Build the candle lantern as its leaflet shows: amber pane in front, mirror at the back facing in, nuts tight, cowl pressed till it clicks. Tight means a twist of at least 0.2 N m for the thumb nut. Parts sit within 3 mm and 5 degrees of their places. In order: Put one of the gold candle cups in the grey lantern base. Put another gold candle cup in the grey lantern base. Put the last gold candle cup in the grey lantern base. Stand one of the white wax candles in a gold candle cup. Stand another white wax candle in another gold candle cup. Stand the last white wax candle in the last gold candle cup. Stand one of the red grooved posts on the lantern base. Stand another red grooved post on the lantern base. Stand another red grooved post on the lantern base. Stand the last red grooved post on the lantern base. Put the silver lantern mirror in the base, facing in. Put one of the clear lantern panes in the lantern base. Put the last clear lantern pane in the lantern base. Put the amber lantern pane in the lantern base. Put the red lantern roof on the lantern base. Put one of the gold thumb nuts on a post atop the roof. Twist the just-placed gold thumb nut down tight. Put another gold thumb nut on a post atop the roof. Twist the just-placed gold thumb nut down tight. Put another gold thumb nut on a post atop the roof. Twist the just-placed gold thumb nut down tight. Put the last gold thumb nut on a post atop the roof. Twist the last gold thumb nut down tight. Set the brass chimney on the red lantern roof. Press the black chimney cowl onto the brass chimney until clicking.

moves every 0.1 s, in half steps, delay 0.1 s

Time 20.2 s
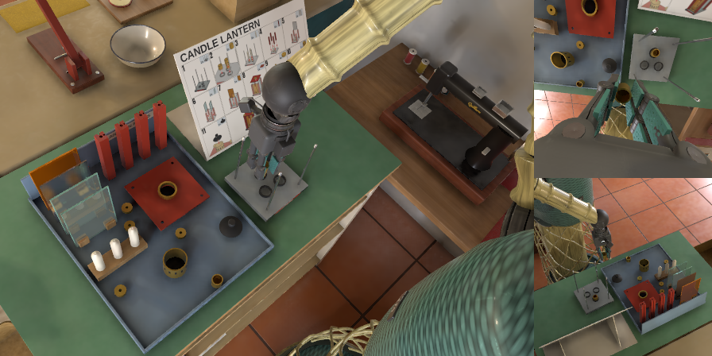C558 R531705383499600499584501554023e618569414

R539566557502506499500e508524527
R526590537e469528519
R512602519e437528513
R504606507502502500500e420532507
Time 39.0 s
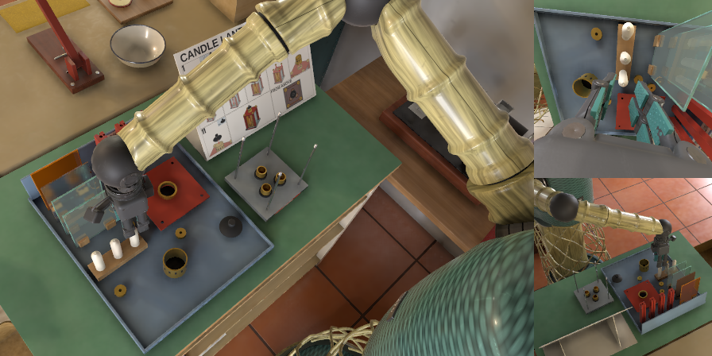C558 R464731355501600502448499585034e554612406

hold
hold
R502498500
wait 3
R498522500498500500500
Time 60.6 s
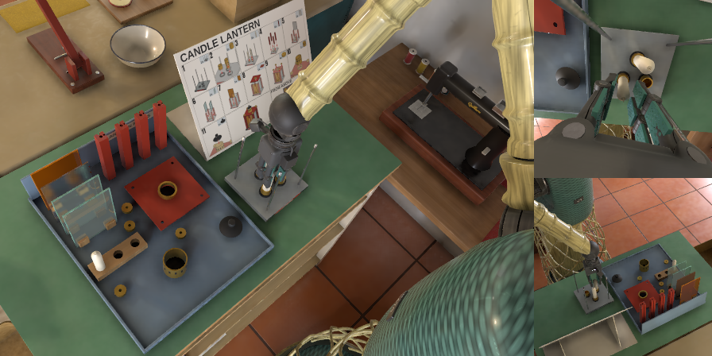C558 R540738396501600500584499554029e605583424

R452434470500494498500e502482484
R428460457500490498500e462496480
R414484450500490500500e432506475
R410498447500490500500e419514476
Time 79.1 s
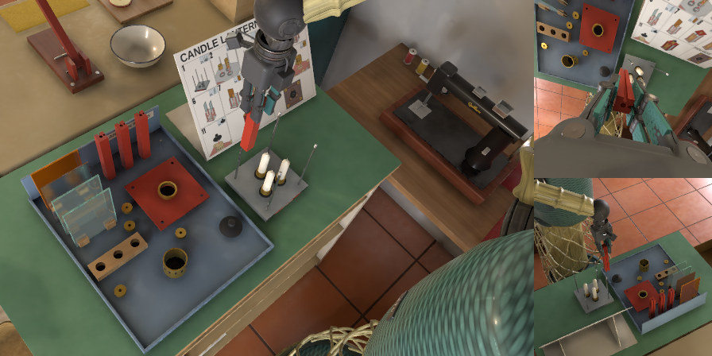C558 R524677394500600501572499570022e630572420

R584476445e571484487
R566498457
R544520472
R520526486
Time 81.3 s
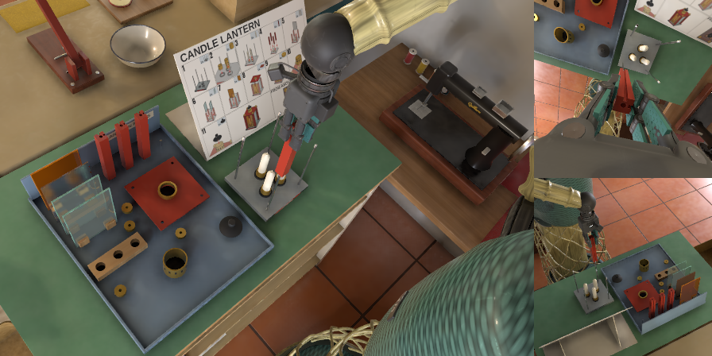C558 R541681384501600500571499571022e643569418

hold
hold
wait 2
R500502498e503506505
R500506498e500506506
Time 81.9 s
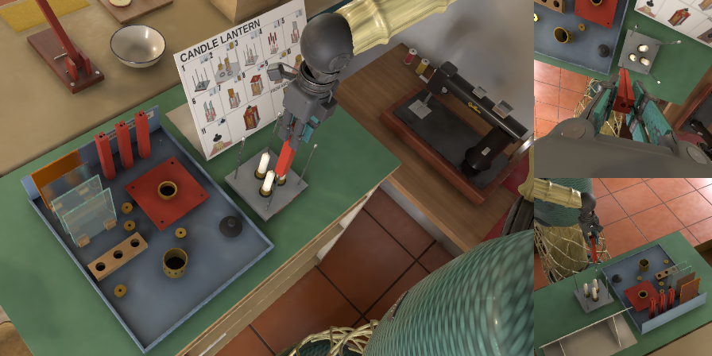C558 R541681384501600500571499571022e642569418

R500508500500500502500
R500508500
R500508498
R500504498
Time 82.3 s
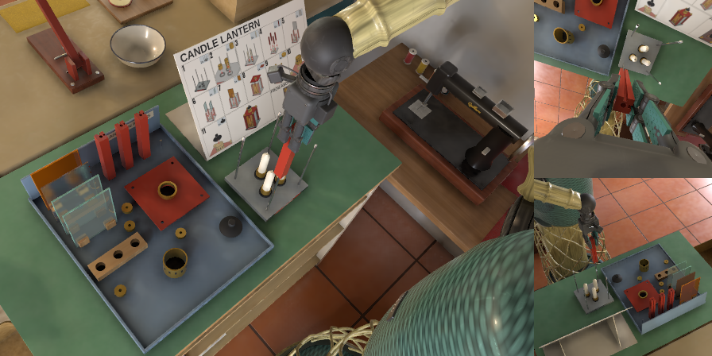C558 R541683384500600500571500571022e642570419

hold
R500500500
hold
hold
R499510498
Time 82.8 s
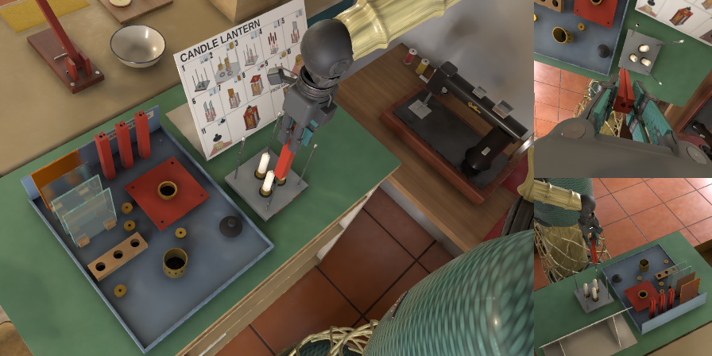C558 R542684384500600500571500571022e642570419

R498532500
R498552500
R500564500
R500568498
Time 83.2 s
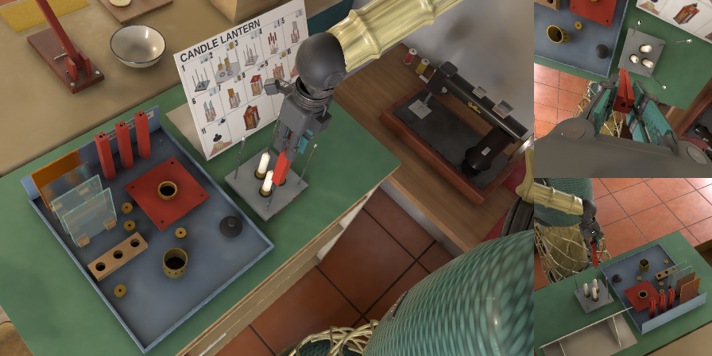C558 R541695384500600500571500571022e636571420

R500570500
R500570500
R500570500
R500568500
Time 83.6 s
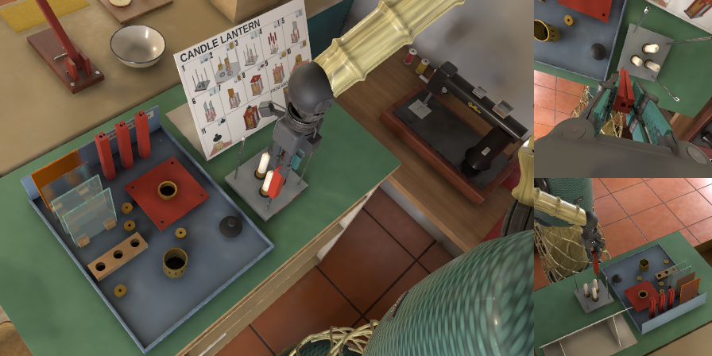C558 R542709384500600500571500571022e627572420

R498568500
R498562500
R498548500
R500534502
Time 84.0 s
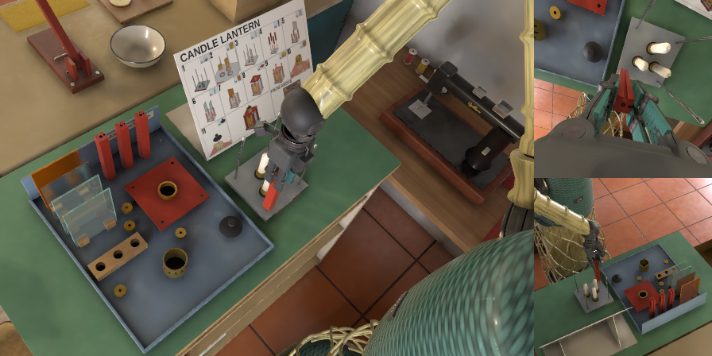C558 R542724383500600500571500571022e612576419

R500526502
R500514500
R498504500
hold
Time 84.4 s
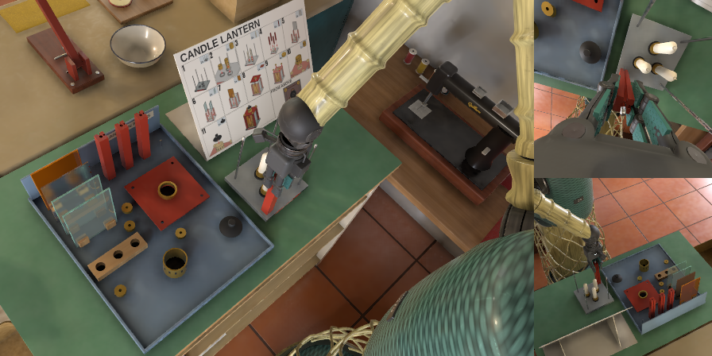C558 R542728384500600500571500571022e609576418

hold
R500498500
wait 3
R500500500500500500511
hold
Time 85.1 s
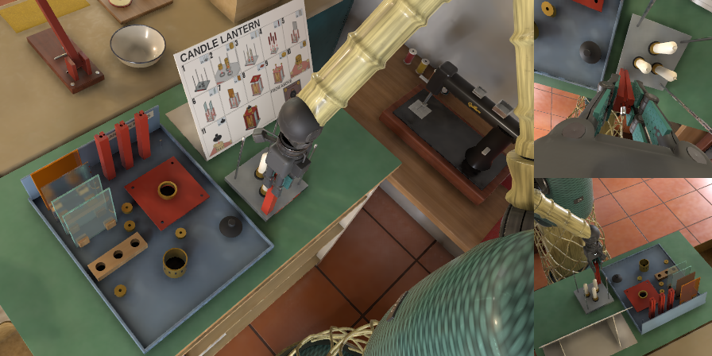C558 R542728384500600500571500571022e609576418

hold
hold
R500490498
R499466498
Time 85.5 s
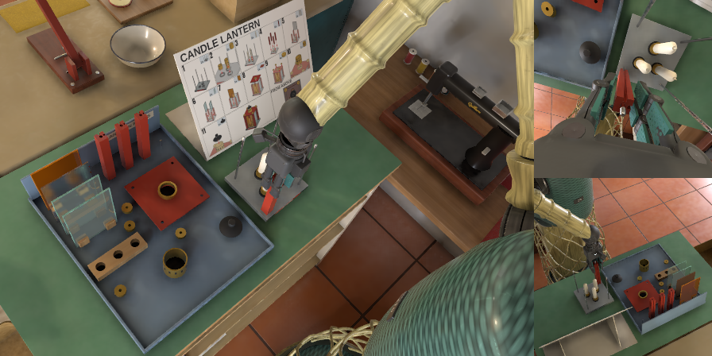C558 R542728384500600500571500571033e609576418

R496440501e546482499
R491418504500494500500e561482503
R475416510500484500500e553494509
R447434524500470498500e524516520
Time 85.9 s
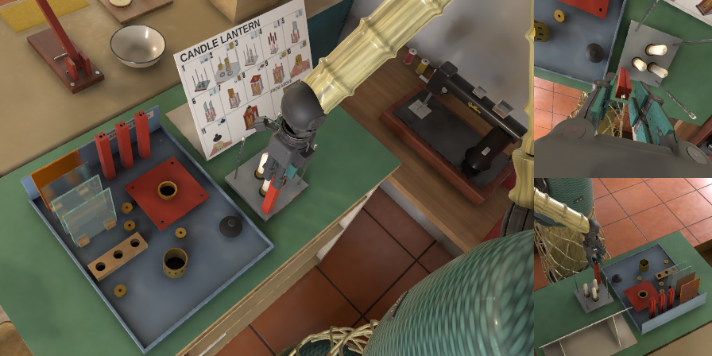C558 R540713384500600500568500573033e621573419

R421460534500458498500e488534530
R407484541500450500500e463546534
R405498542500448500503e449550533
R405502540500448500500e444554527
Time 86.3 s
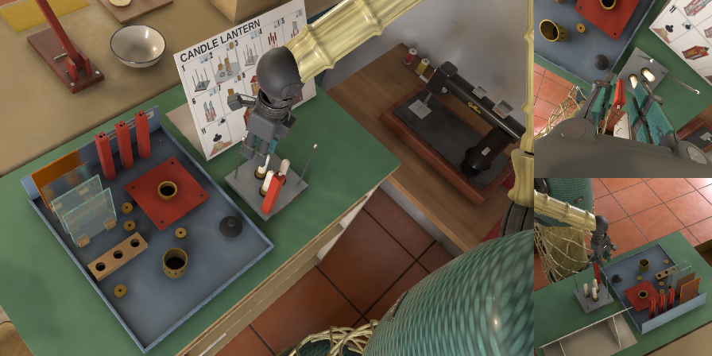C558 R525706391500600500546500589033e618579424

R405504540500448500500e443552523
R403504542501446502500e441554520
R403504542501446502500e442552517
R405504540501448502500e441552512
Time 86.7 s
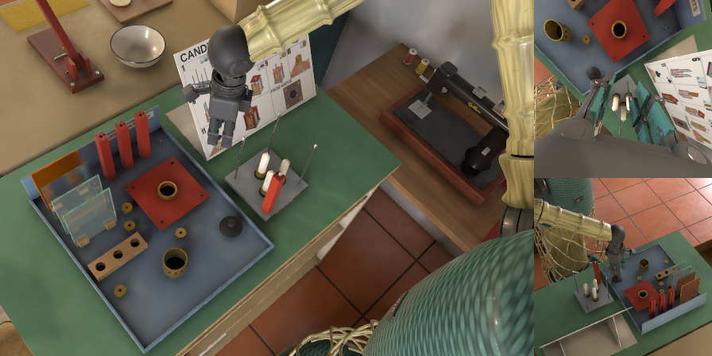C558 R504706400501600500507500600036e605591429

R405502540501448502500e440552508
R405502542502446500500e437552503
R405502542500448500500e436554499
R403504542500448502503e435554494
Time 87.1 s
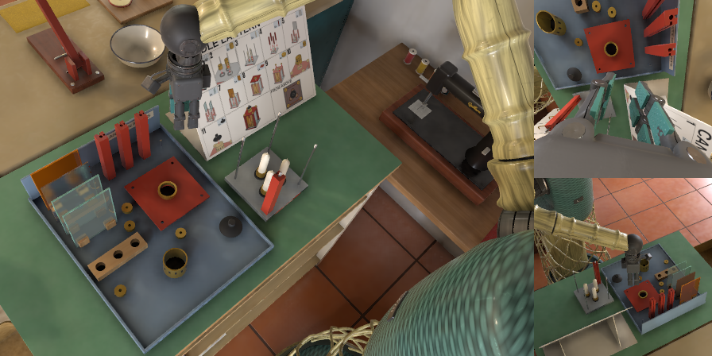C558 R483706409501600500467500594036e592602431

R412510538501450502500e438554493
R429522530501460502500e446550493
R450530520501472502500e458540494
R475528510501486502500e478526499
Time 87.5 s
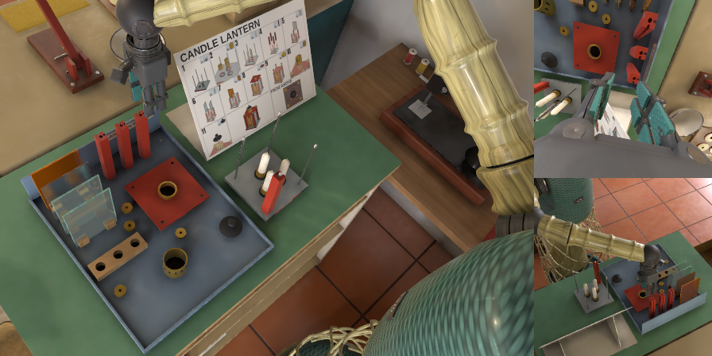C558 R464708417501600499436501577039e578614429

R493522502
hold
hold
R498500500502500500500
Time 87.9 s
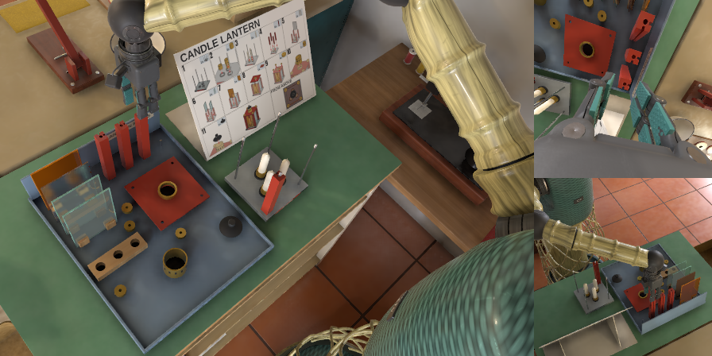C558 R461713419500600499431501573039e575618429

R498502500
hold
hold
R500522500
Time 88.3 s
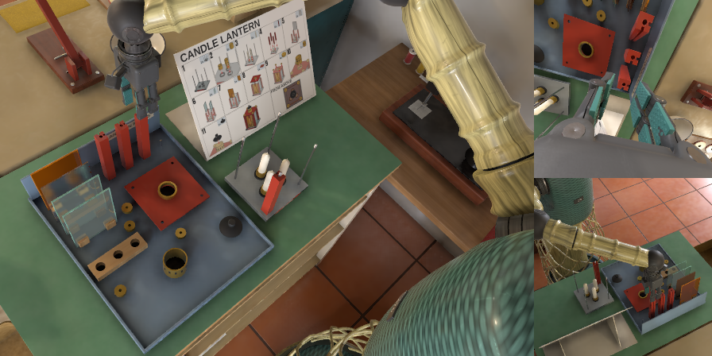C558 R461713418500600500431500573039e575618429

R498544500500502500500
R496554501
R496552501e489528503
R500548500e490530506
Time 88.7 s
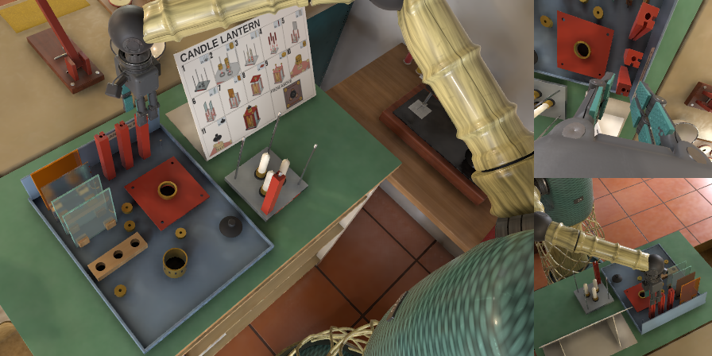C558 R461721419500600500432500573039e573621429

R502542499e493522504
R500532498e493516502
R500518500
R500506500
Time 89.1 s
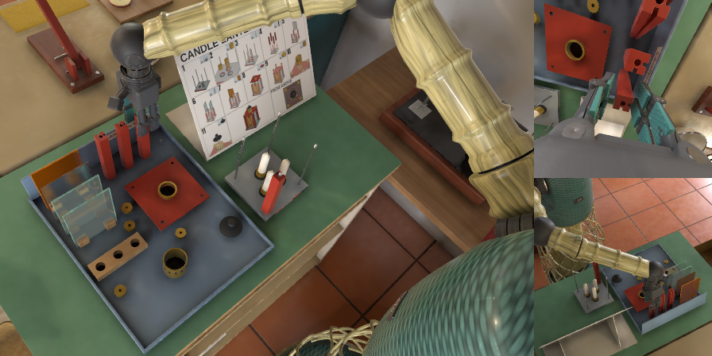C558 R461730419500600500432500573039e571626430

hold
R500500498500500500474
hold
hold
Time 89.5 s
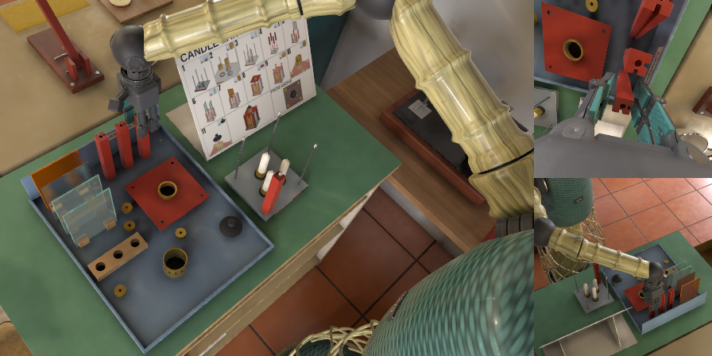C558 R461731419500600500432500573025e571627430

hold
R500496500
R500480500
R500460500
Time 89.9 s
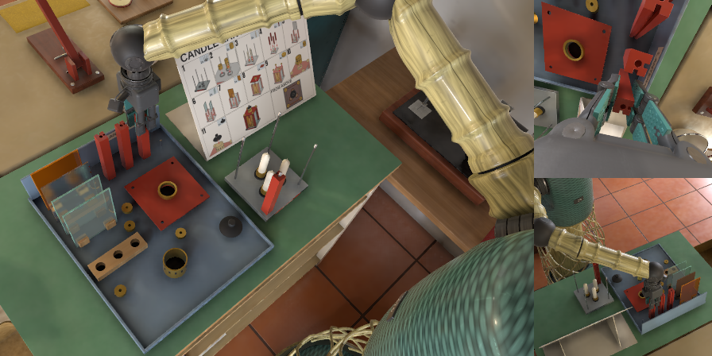C558 R461731419500600500432500573022e571627430

R500450498
R500454498
R500474498
R500490500
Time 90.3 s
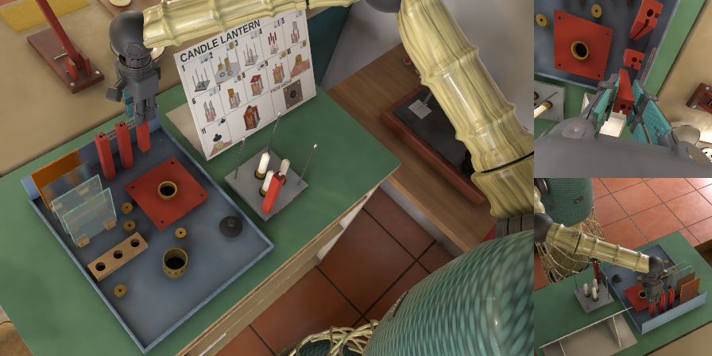C558 R461722419500600500432500573022e573622429

Re501506504
hold
hold
hold
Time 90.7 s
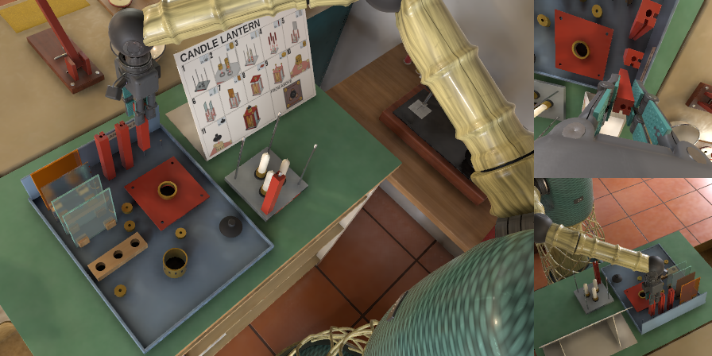C558 R461721419500600500432500573022e573622430

hold
hold
R500498498
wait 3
R502466499
R505434497500498500500
R516410496500492500500e527458498
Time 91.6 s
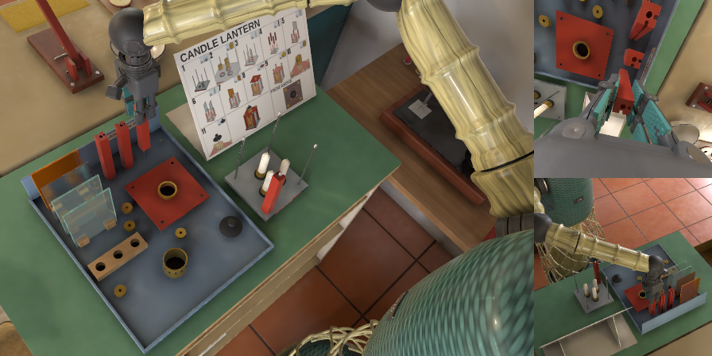C558 R461719419500600500432500573022e574620429

R529404493500488500500e540456504
R543406492500482500500e553452509
R558414492500474498500e562458515
R571424489500468498500
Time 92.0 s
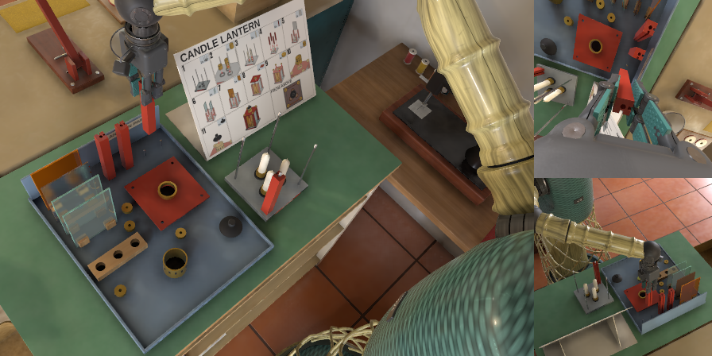C558 R468696417500600500424499565022e587608431

R584438486499462498500
R592452486499458498500
R598464485498456500500e593490531
R603474484498454500500e597500534
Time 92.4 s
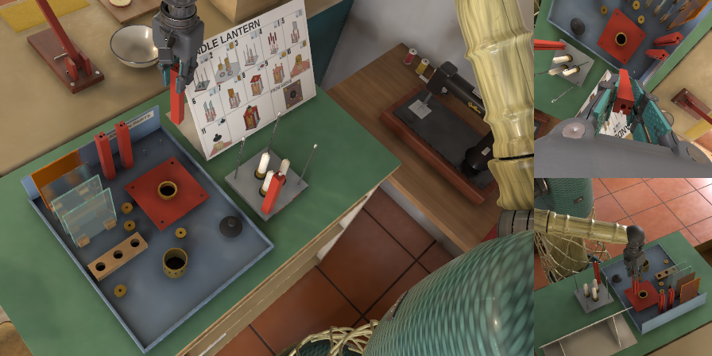C558 R484685415500600501410500544022e601602435

R603478484499454498500e593504531
R603480484499454498500e592506527
R603482484500452498500e593510523
R603480482500452498500e594516521
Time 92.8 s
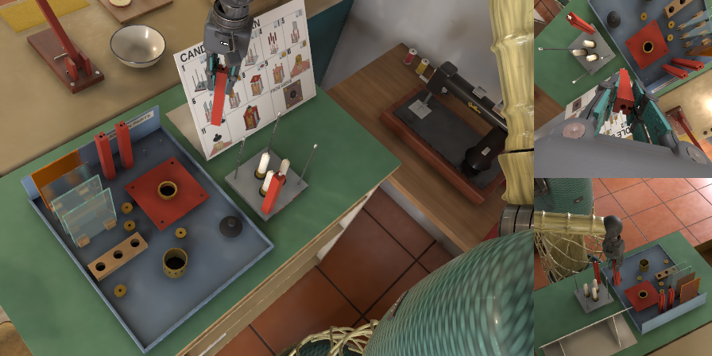C558 R507679412500600500401500510022e622603442

R603478482499454498500
R603480484499454498500
R603482484499452498500
R603482484499452498500e594532511
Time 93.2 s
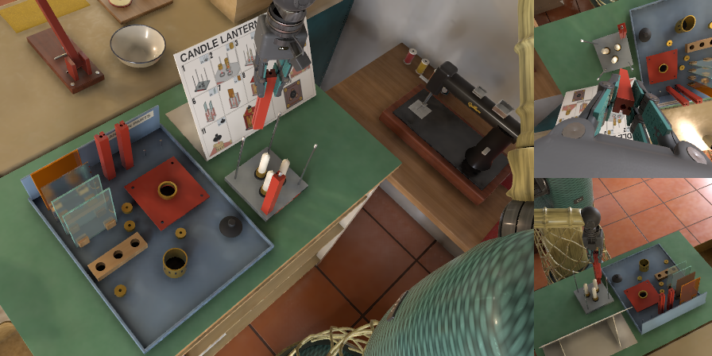C558 R530675409500600500403500475022e644606447

R603480484500454498500e592540511
R603486484500454498500
R597496485499456498500
R569520488499468498500
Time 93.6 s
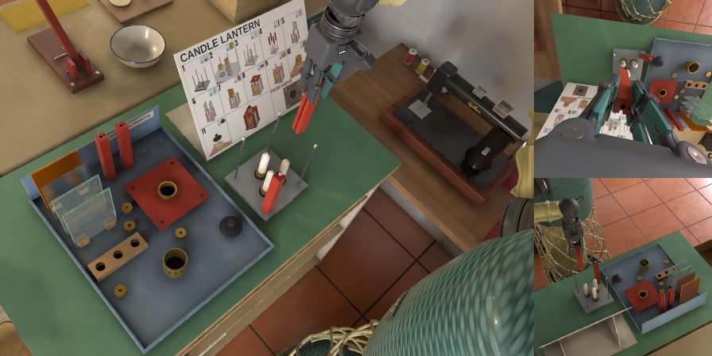C558 R552671406500600500418500442022e665614449

R537542493499482498500
R513540497
R502522499
R500506498
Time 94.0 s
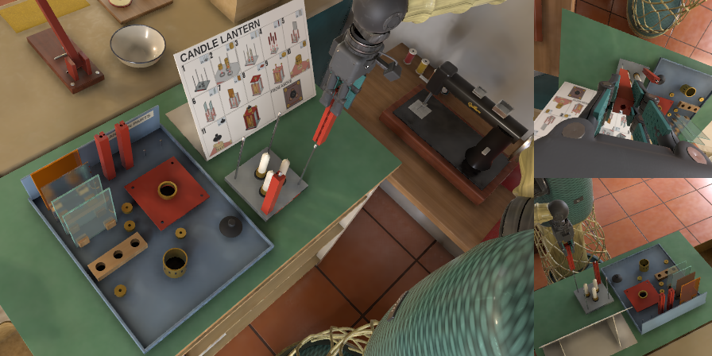C558 R563678405501600499429500430022e674621450

hold
hold
hold
hold
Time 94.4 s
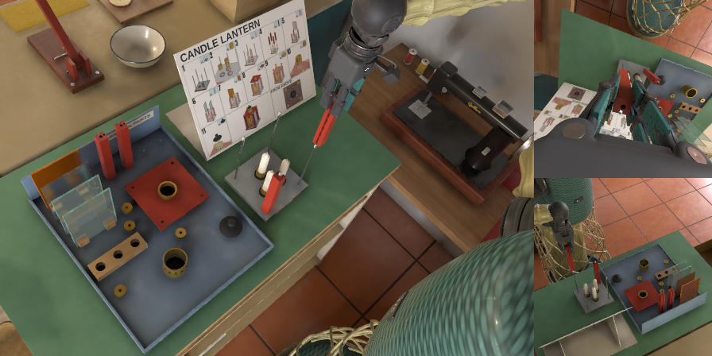C558 R563679405501600499428500430022e674621450

hold
hold
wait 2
R499502498
R497506497502500500500
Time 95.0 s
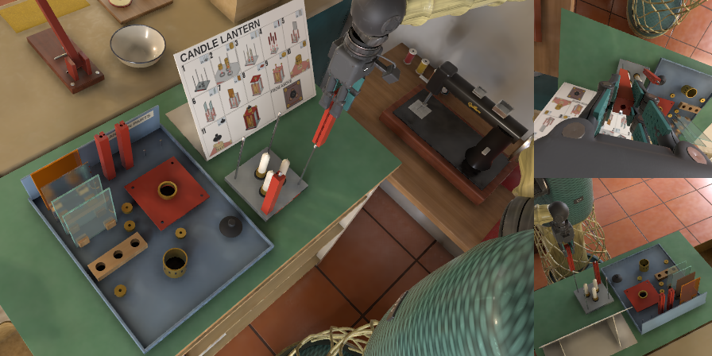C558 R563679405501600499428500430022e674621450

R497508497501502502500
R499508498
R500508500
R500508500
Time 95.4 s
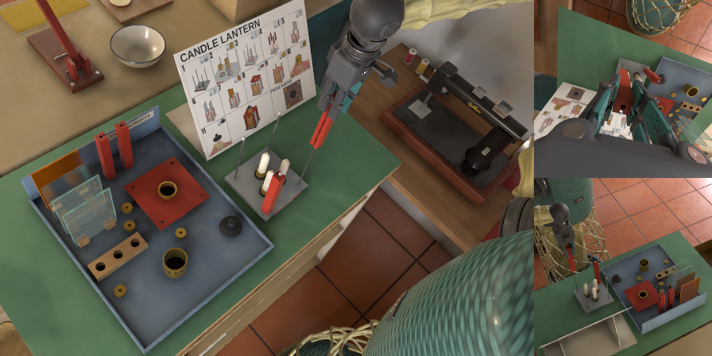C558 R562681405500600500428500431022e674622450

R500508498
R499506498
R499508498
R500508498
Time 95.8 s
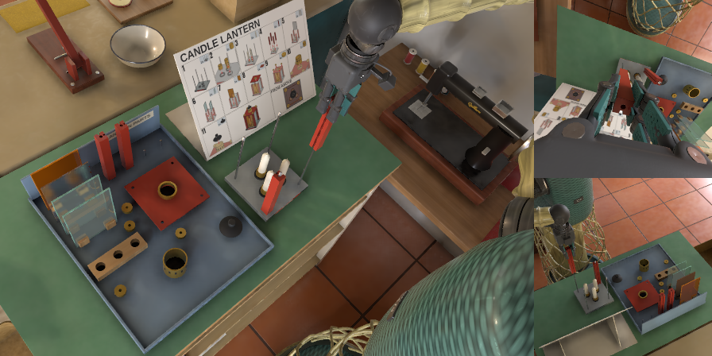C558 R562683405500600500428500431022e674622450

hold
R498500500
hold
hold
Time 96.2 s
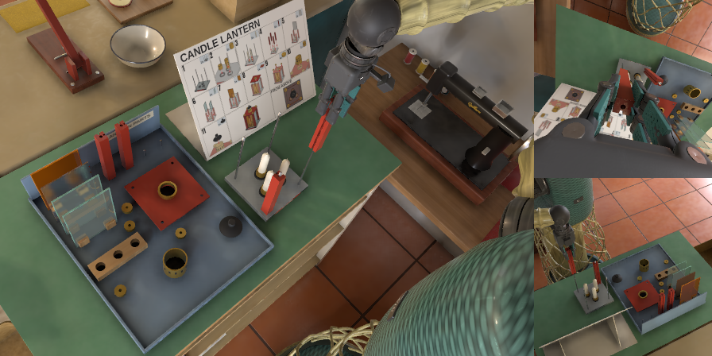C558 R562684405500600500428500431022e674623451

R500498498
R500510498
R500532498
R498552500
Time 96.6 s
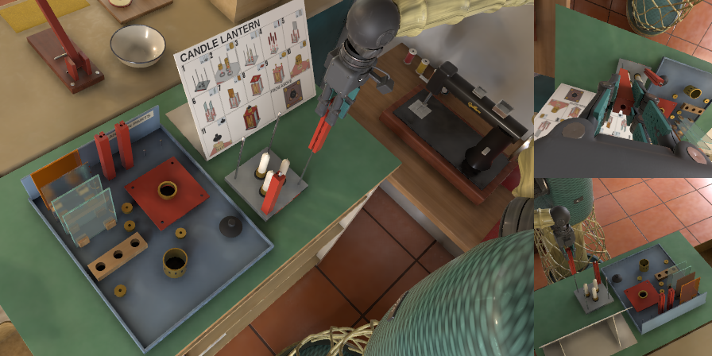C558 R562686405500600500428500431022e674623451

R498564500
R500568500
R500570500
R500570500
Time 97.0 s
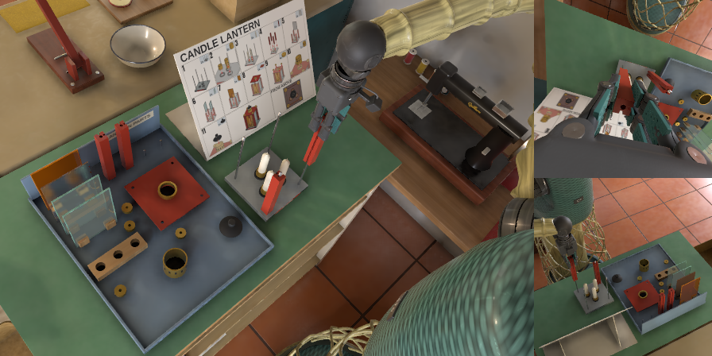C558 R562701405500600500428500431022e672626452

R498570500
R498568500
R498568500
R498562501
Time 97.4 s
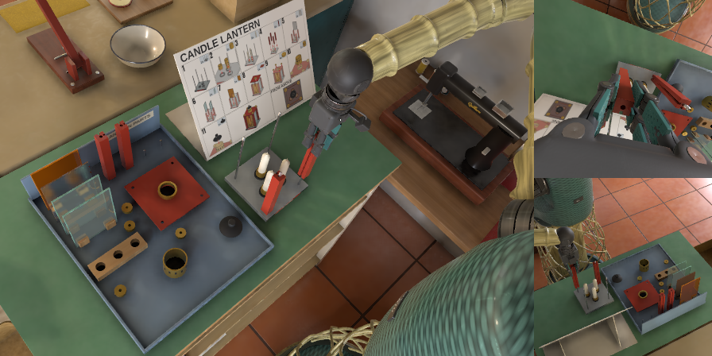C558 R563717405500600500428500431022e669631454

R498548501
R498536500
R498524501
R498514501
